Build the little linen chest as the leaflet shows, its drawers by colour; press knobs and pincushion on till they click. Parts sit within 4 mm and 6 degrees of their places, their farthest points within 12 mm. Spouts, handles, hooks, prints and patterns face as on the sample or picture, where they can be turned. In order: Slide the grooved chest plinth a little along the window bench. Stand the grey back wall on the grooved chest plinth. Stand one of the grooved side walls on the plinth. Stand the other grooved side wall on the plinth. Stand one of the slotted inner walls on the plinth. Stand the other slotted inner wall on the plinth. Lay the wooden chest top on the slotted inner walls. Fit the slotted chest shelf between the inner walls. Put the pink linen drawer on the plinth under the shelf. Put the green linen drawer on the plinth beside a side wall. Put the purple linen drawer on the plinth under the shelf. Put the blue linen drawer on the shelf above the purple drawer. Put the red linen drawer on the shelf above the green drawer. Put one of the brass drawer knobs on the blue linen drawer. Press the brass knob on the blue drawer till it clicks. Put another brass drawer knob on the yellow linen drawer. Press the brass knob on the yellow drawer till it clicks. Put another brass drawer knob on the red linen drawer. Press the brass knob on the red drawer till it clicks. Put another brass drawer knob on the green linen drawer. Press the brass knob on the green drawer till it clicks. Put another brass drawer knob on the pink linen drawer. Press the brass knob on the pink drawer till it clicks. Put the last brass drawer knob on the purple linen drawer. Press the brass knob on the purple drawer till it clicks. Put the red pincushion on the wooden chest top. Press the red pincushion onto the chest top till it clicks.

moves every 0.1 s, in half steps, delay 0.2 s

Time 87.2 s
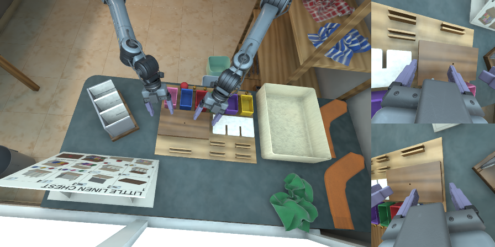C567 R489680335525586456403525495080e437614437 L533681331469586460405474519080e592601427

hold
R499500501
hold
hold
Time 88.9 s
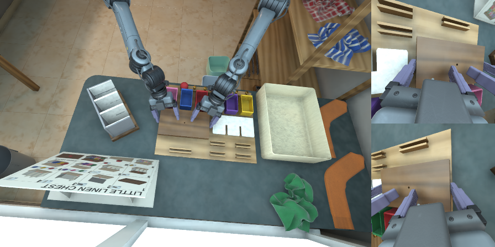C567 R492687336526586457404526494086e438614436 L530687332468586461406474520086e591603425

R520426508498506490504 L455426496502520510504
R506418514498512490500 L442420495500526511500
R492422517498516490500 L426424494500530511500
R478432518498518490500 L414432496502532510500
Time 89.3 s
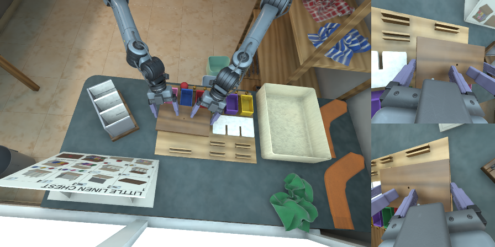C567 R489672338521587455403526504086e437614441 L527671331465587465408474529086e594602424

R468442517498518490500e497500535 L402442496502534510500
R459452517498518490500 L397454499502534510500
R455462515498518490500 L391464502502532510500
R452470516497520492500 L388470505502532510500
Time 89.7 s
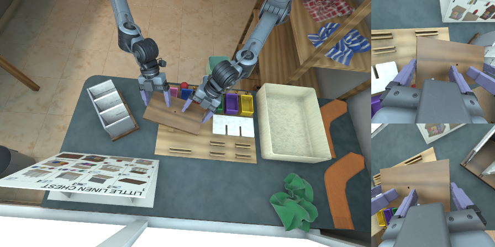C567 R476660343513587452406526523086e435614450 L512660328459587474415474546085e588610413

R450476516497520492500 L386476505503532508500
R448480514497520492500 L384482506503532508500
R447484513497520492500 L383486508503532508500
R447488513495520490500e498494528 L384490509504532507500
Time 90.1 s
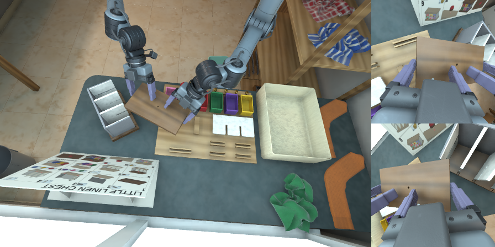C567 R461656348504587452413526541085e434613459 L493655327455587483426474562085e571616401

R447490510494520492500 L384492512504532507500
R444490507496520493500 L382494512504530507500e426496444
R446494507496520493500 L384498515504530507500e436494431
R445496506496520493500 L386500516506532505500e433488434
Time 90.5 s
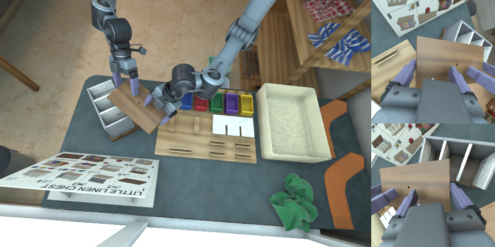C567 R447655353496588452422527556085e433611465 L474654326453588492438474574085e555617388

R442498506494522495500 L383500519506532505500e433482428
R442498503493520493500 L385502520506530505500e440476424
R446500499493514493500 L397506521506526505500e444474437
R452504496494510495500 L409508524506520505500
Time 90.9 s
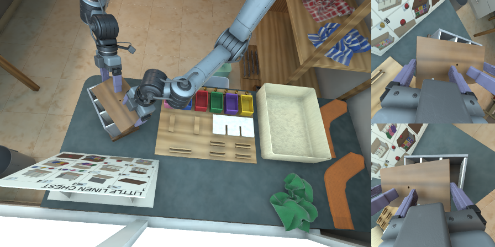C567 R431655357487588455435527571085e433610469 L453654326453588501453474585085e544614371

R469508492493504496500 L433512525506514505500
R488508489 L457512525
R502504486 L475510523
hold
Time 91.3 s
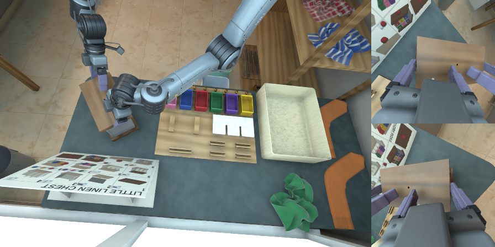C567 R419658360484589456442527576085e432609470 L438658326454589506461474588085e538610362

hold
hold
L485498522
hold
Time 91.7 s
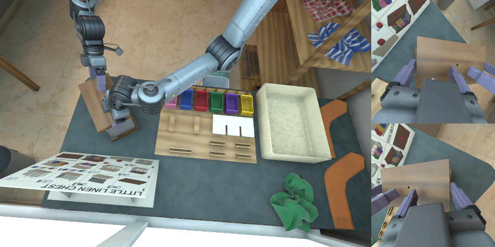C567 R419659360484589456442527576085e431609470 L438658326454589506461474588085e538610362

hold
R517498485493496496500 L489502523507506504500
R521500487494496495500 L494506527
R521500487 L497506527
R519500485493494496500 L494504524
R518500484491494497500 L491504524506506508500
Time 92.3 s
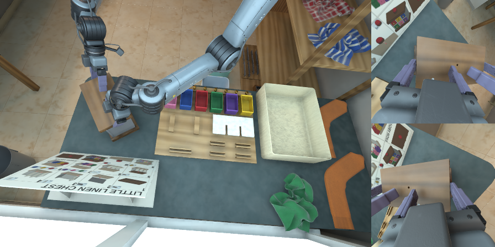C567 R420660360484589457442527577085e432609471 L439660327455589506461474588085e539611363

R517500485489494500500 L489504526505506510500
R518502484487494502500 L489506526503506511500
R515506484489494503500 L488510524502506513500
R515506484490494502500 L487512523
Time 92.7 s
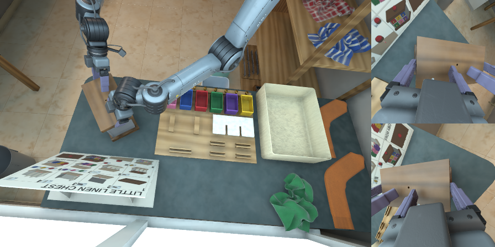C567 R421661361482588456441526576085e429606473 L440661327452587505462474589085e542612363

R512506484 L487510523
R511502483 L485506522506506505500
hold
hold
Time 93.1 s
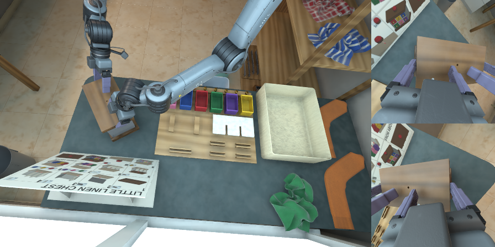C567 R421663361479587455440525576085e427605474 L440663327450586504463474589084e544612363

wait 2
R505496494496498499500 L495500511503504503500
R497490506499500501500 L500496500501502501500
R496468507 L501474496501502501500
R499448504500500500500 L507452493500500500510
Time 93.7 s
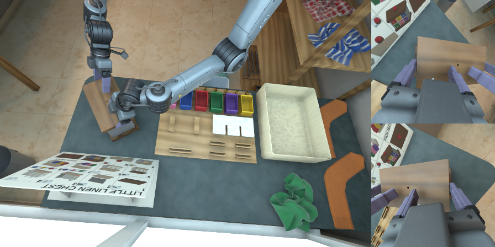C567 R421662362479587455440525576080e426605475 L440662327450586505463474589080e544613363

R520450497501498499500 L521450492499496499500
R544462489501494499500 L541460492499492499500
R576482478501488501500e492506476 L572484494500484497500
R599498467501482501500e461498463 L597506496500478497500
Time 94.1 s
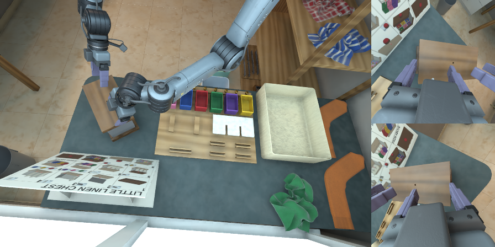C567 R427652360481587455438525574080e433608474 L447652325450586501459475588081e544613367

R608512464503480500500e450496448 L613522497500474497492
R612520463501482499500e456496433 L620530495500472497500
R611530464500480500500e464498425 L619534494499472499500
R611538467501480501500e481504419 L614536495499474499500
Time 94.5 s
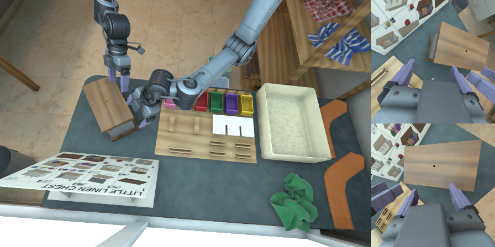C567 R448654353486587454429524566080e423607462 L469656324452587493444476579090e561618378

R598546472503482500500e493506422 L607538497501474499500
R581552475501484499500e504506435 L595540496501478499500
R549550486501488499500 L562538498499486499500
R524538495 L531530499
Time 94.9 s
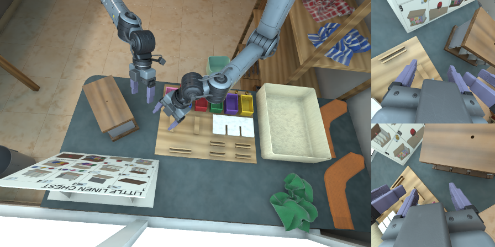C567 R471665346492588453420523556080e421608445 L494666323455588483429476566080e584616387

R506520500 L511518500500498500500
R500506500
hold
hold
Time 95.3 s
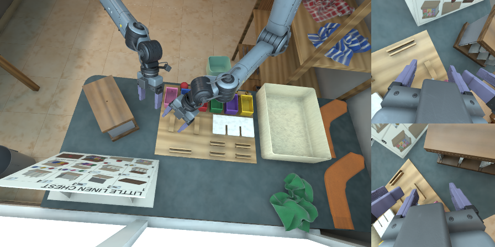C567 R472669346493588453419523555080e422608443 L497669323456588482428477565080e589615387

hold
hold
B498502505
B493506519
B485511537
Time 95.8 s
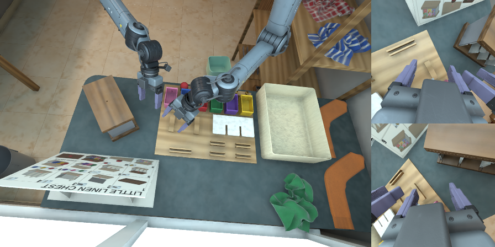C567 R473669346493588453419523554080e422608443 L497669323456588482427477564080e589615388

B480514550
B478515555
B480514549
B486510535
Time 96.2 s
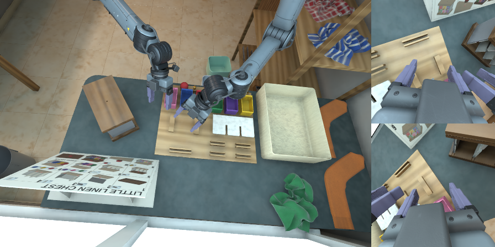C567 R493669344500588453412523543080e429608433 L521669325459588476419477554080e602615402

L497500500 B494504516
hold
hold
hold
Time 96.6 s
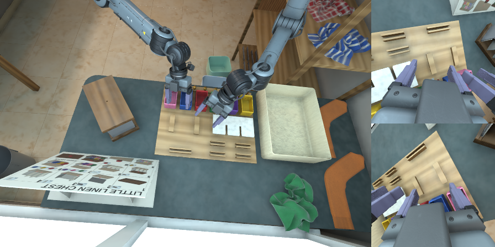C567 R502669345503588453410523537080e433608429 L531669328460588473416477548080e608615410

hold
hold
hold
hold
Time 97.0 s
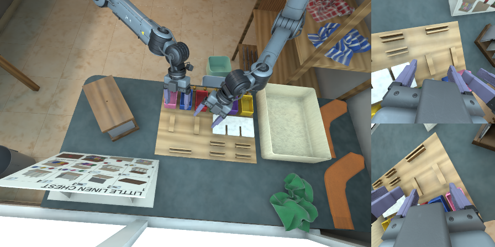C567 R502669344503588453410523537080e432608429 L531669327460588473416477549080e607615409

hold
R518504498 L519504504500498500500
R539508496500496500500 L543508507500496500500
R571514495500490500500 L575514513501486499500
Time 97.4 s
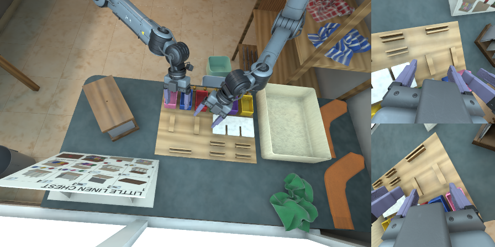C567 R504670344503588453410523536080e433609428 L533670328461588473415477548080e608615410

R593518492501484501500 L597518517501478499500
R606520490501480501500 L611520519500474497500
R614520490503478500500e572510453 L617520519500472497500
R614520490503480500500e578508452 L618522521501470499500
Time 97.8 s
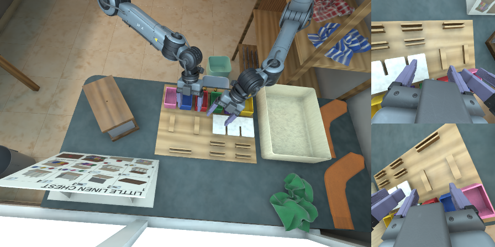C567 R522673342508589454406522527080e444611419 L552673331466589468409478535080e618609421

R611522490500480500500 L617524519501470499500
R603526493500480500500 L611528519500472497500
R589530493501482501500 L597530517500476497500
R559530495 L563530512500486500500
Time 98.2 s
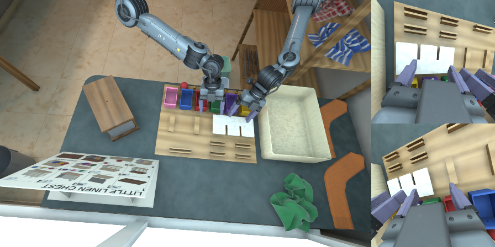C567 R549679340515589457403521510080e462612410 L580679336476589462403479512080e626601433

R530526498500496500500 L533528506500494500500
R506516500 L511518502
hold
R500500500
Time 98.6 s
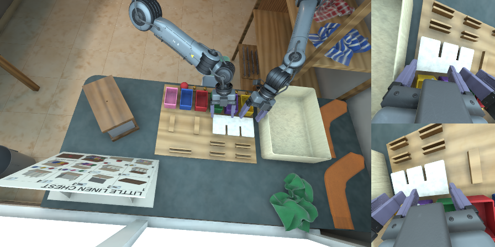C567 R555684340516589458402520507080e471612407 L587684338478589461403479507080e628599435

hold
hold
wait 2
R501514499501498501500 L500516497500498497500
R501530499 L500532497498498496500
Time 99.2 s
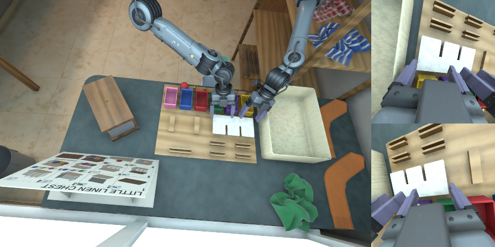C567 R555684340516589458402521507080e471612407 L587684338478589461403479507080e628599435

R501534499500500503500 L499534499498500496500
R503530500 L499530499
R510516501500498497500 L490520502500502503500
R514504502500498492500 L482508505502502510500
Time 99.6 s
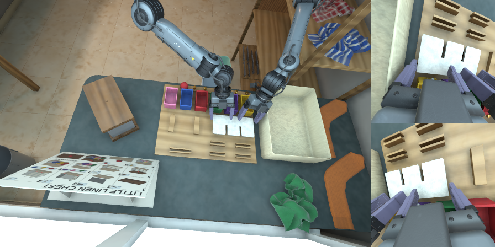C567 R555690339514590458402519507080e474611406 L587690337480590460402482507080e625601434

R517498502498498490500 L476502505502504510500
R521494504498496493500 L472500506500504508500
R523484505 L472490506
R520470505 L473478505
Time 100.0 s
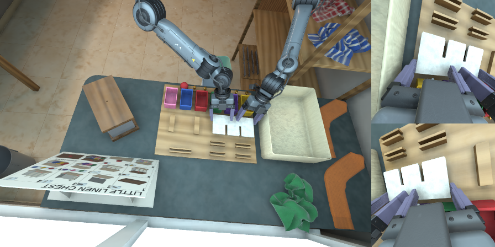C567 R556691339517589458402521506084e474612407 L586692337478589461403479508084e625601434

R520458502500496492506e486498500 L475464504500504508506
R513454504 L469460504500504508500
R492456512 L447460510
R468462519 L423464518
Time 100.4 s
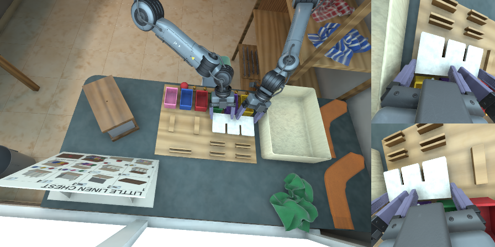C567 R555685340516589458402521506084e471612407 L584685338477589461403479508084e626600435

R450470524 L404472523
R443476526 L399478526
R441480527e428500539 L398482527
R441484527e430494539 L398486527499504507500
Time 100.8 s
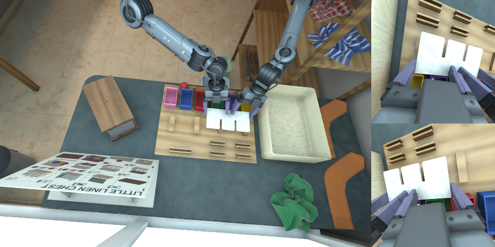C567 R541680344516589458402521506084e456613414 L570679342477589461403479508084e621601439

R441486527500502492500e435492543 L397488524499508507500
R443488531498508490500 L399488523499514507500
R446488534497516492500 L400490519499522507500
R446488534498522493500 L401492517500528506500
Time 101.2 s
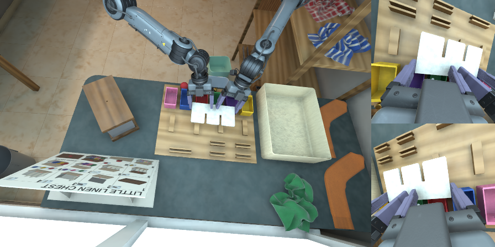C567 R523678350515589458403521510084e441611422 L552677347476589462403479512084e615603440

R447490533498526493500 L401492514500532506500
R449490531497528492500 L400494516502534507500
R449492531497528492500e454478523 L400494519502534507500
R447492530496526493500 L399496520502534507500
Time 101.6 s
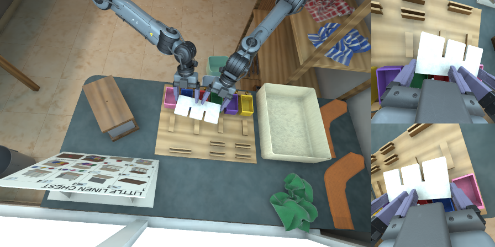C567 R509677357507589455406521528084e430607429 L537677349470589467406479529084e611608433

R447492524496526493500 L397496519502536507500
R447492521496528493500 L397496519502536507500
R447494521496528493500 L397498521503534506500
R447496519496528493500e472480518 L396500523503534506500
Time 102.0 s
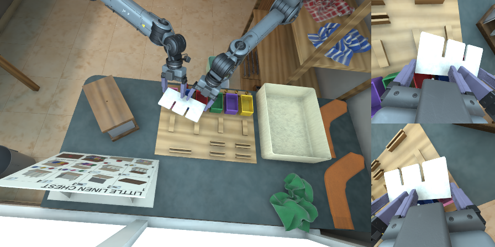C567 R492676365496589455416522550085e421602434 L517676351463589475417479552084e605613424

R445496517494528495500 L396500523503536506500
R447496513494528495500 L395500522504536507500
R447498510494528495500 L395502522504534507500
R445500509493528493500 L395504524504534504500
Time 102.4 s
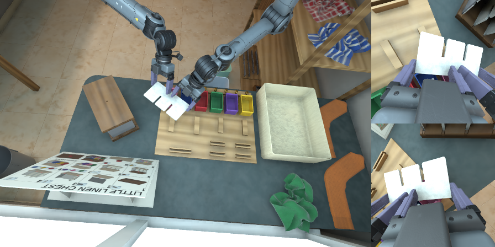C567 R479677371487589456428521566085e415597439 L501677352459589483429480567084e593617415

R443500502491528495500 L395506522504534504500
R442502495491526495500e484482526 L396508517504532504500
R446502482493518496500 L407506511504524504500
R451500473493508496500 L420504507504516504500
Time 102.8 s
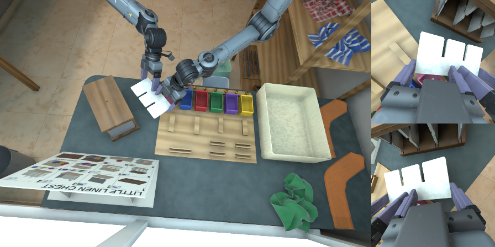C567 R464678376477589460444522580085e411593446 L481679352456589492444480581084e578618405

R468498470493502493500 L442502506
R484494471 L461500510e468492481
R498492473 L475500512e484494485
R506494476 L483500515e490498493
